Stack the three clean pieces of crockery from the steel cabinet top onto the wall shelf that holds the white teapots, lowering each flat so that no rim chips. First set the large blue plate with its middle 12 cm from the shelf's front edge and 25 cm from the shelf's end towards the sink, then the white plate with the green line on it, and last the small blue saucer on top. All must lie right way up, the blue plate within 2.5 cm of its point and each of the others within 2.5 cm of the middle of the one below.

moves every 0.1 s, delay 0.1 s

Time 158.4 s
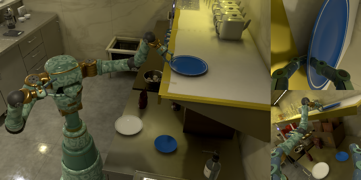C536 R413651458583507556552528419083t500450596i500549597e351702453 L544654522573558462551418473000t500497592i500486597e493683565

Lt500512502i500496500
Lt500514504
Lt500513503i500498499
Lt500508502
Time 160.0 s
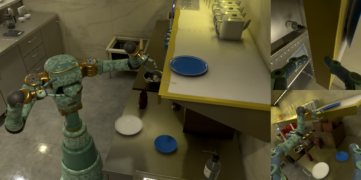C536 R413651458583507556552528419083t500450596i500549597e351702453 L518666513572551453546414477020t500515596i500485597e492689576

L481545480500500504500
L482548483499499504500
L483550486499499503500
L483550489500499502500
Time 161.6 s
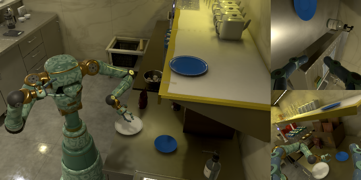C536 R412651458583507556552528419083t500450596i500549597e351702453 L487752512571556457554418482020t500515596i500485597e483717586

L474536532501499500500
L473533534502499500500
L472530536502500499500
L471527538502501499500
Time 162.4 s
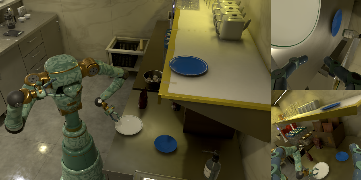C536 R412651458583507556552528419083t500450596i500549597e351702453 L464779543571557460553418477020t500515596i500485597e473724599

L477518546503504501500
L480515547503505501500
L485514542504505501500
L492514531503504501500
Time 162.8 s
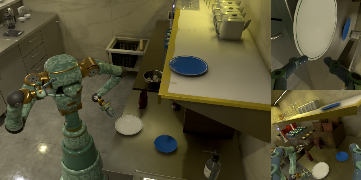C536 R412651458583507556552528419083t500450596i500549597e351702453 L455786563568560458552420470020t500515596i500485597e469723605

L498510518502503501500
L500504507
L499501502
hold
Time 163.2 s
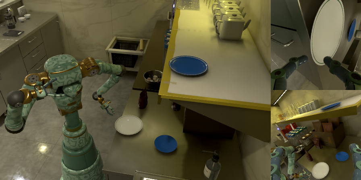C536 R412651458583507556552528419083t500450596i500549597e351702453 L454790569566562457552421466020t500515596i500485597e468721607

hold
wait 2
L501500500
hold
hold
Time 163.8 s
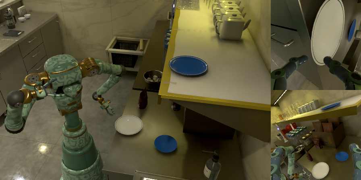C536 R412651458583507556552528419083t500450596i500549597e351702453 L454790569566562457552421466020t500515596i500485597e468721607

hold
L506506498501500501500t500502500i500498500
L512514496502500502500
L515517494502500503500
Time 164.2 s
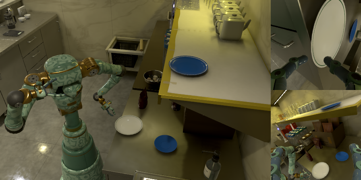C536 R412651458583507556552528419083t500450596i500549597e351702453 L456792568565563458553422465021t500516596i500484597e468721607

L515516493502500504500
L515512493
L514508493
L512504494500500501500
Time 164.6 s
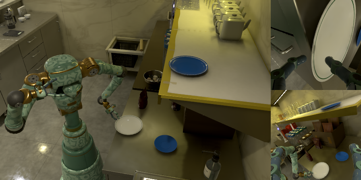C536 R412651458583507556552528419083t500450596i500549597e351702453 L463798565563566459556425464024t500517596i500483597e470722605

L511502494
L509500495
L506500496
hold
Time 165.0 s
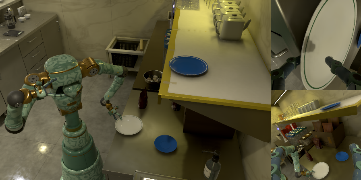C536 R412651458583507556552528419083t500450596i500549597e351702453 L467799563562567459556426464025t500517596i500482597e471721604

L501499499
L500499500
Li500502500
Lt500495500i500501500
hold
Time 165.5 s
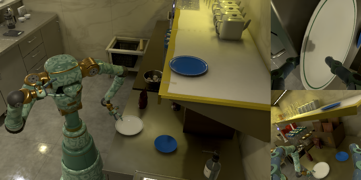C536 R412651458583507556552528419083t500450596i500549597e351702453 L468799562562567459556426464026t500517596i500481597e472721603

hold
Lt500495500
Lt500495500
hold
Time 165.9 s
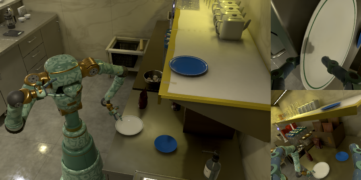C536 R412651458583507556552528419083t500450596i500549597e351702453 L468799562562567459556426464020t500512596i500481597e472721603

Lt500495500
Lt500495500
hold
Li500502500
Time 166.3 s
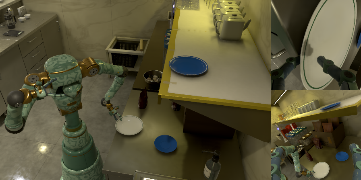C536 R412651458583507556552528419083t500450596i500549597e351702453 L468799562562567459556426464014t500506596i500481597e472721603

Lt500494496i500514495
Lt500485489i500528486
Lt500478481i500538473
Lt500481483
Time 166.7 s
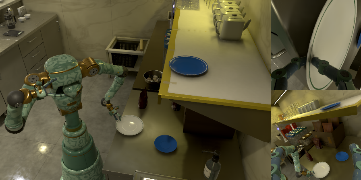C536 R412651458583507556552528419083t500450596i500549597e351702453 L468799562562567459556426464000t500499593i500489595e472721603

Lt500481484i500532474
L499499501498500497500t500481485i500532475
L499499501496500493500
L499499501494500490500
L499498501492500487500
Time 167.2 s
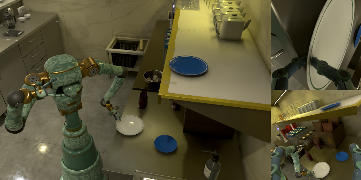C536 R412651458583507556552528419083t500450596i500549597e351702453 L468799562565563458553422466000t500498592i500489595e471723603

L498497501491500486500i500533473
L498496501490500485500e489516496
L499496501490500485500
L499495500490500485500t500481482i500532474
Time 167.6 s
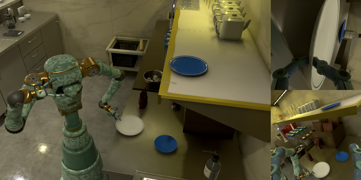C536 R412651458583507556552528419083t500450596i500549597e351702453 L468798562576542451536409477000t500498593i500490595e466729603

L498493501491500485500
L499491501491500485500
L499488501490500485500t500479480i500531475
L499484501490500486500
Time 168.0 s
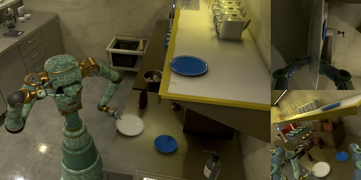C536 R412651458583507556552528419083t500450596i500549597e351702453 L468796562582521447517402488000t500500594i500490594e461734602

L499478501493500489500t500477479i500530477e494498508
L499474500495499492500e496492513
L499482501t500476478e499493509
L500493500499500498500
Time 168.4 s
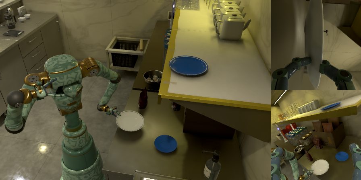C536 R412651458583507556552528419083t500450596i500549597e351702453 L468786562584499446499400501000t500501595i500490594e459733605

hold
hold
L500488493499501499500
L502477484
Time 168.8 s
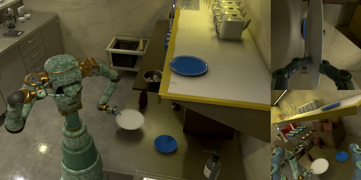C536 R413651458583507556552528419083t500450596i500549597e351702453 L468785562584498446498400501000t500501595i500490594e459733605

L504471473499502499500
L506469463500503499500
L507467458500504499500t500476477i500531478
L507467458499504499500
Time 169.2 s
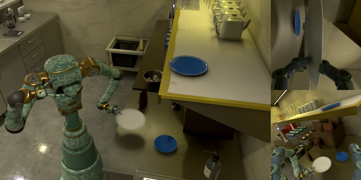C536 R413651458583507556552528419083t500450596i500549597e351702453 L470774551583498444498400501000t500501595i500490594e465728605

L507467458499504499500
L506467458499505499500
L506466459499505499500
L506465459499505498500
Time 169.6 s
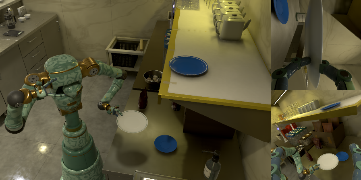C536 R413651458583507556552528419083t500450596i500549597e351702453 L473760532579498438498400501000t500501595i500490594e470726601

L506465459499505498500i500531479
L506465460499505499500
L506464461499505499500e511502479
L506463462498505499500
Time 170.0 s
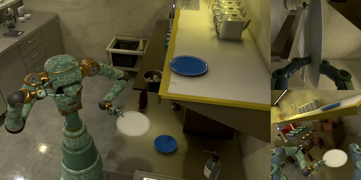C536 R412651458583507556552528419083t500450596i500549597e351702453 L476745513574497433498400502000t500501595i500490594e474726594

L505461463498506499500
L504459464499506498500
L504458466499506498500t500476476i500531480
L503457467499506499500
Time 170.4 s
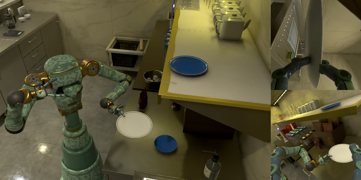C536 R412651458583507556552528419083t500450596i500549597e351702453 L479729497568496427497400503000t500501595i500490594e478727584

L501455470499506499500
L499453473498506499500
L497450478498505499500
L496448482499505499500
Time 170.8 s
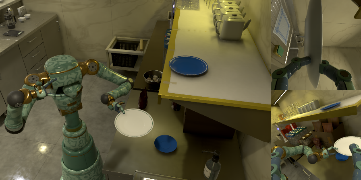C536 R412651458583507556552528419083t500450596i500549597e351702453 L479710483561495421496400504000t500500594i500490594e482725571

L494447487499505499500
L493446492499505499500
L493446498498504499500
L495445504
